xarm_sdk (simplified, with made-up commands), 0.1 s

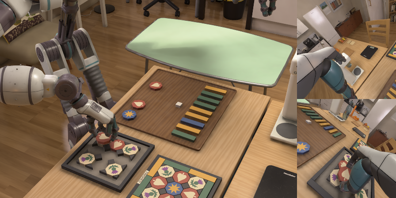R 546 -243 64, 0 1 -100, 86 52 0, 34, tips 21 20 153, 21 94 154, 9 56 78. L 740 325 499, 0 0 -100, -100 0 0, 119, tips 22 14 152, 30 -130 154, 6 -130 154. Camera 1594 -889 1135, -62 52 -59, 65 76 -1
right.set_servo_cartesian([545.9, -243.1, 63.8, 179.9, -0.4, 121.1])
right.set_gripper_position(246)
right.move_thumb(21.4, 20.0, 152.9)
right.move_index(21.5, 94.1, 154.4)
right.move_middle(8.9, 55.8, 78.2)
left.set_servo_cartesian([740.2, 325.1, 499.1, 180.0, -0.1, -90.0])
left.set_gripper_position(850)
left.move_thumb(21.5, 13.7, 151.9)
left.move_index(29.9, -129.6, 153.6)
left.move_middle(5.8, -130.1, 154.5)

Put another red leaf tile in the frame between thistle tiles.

right.set_servo_cartesian([550.6, -274.5, 59.9, 179.9, -0.4, 113.6])
right.set_gripper_position(135)
right.move_thumb(22.6, 29.5, 151.9)
right.move_index(22.6, 85.1, 153.4)
right.move_middle(8.9, 55.8, 78.1)
left.set_servo_cartesian([740.3, 325.3, 499.1, 179.9, 0.0, -90.0])
